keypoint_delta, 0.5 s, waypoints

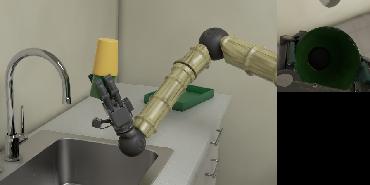R -102 323 1314, -41 -90 -13, 31 -1 -95, 72. Camera 598, 1 26 96, 100 -3 0

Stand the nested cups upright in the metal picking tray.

R497497498506500497505496510
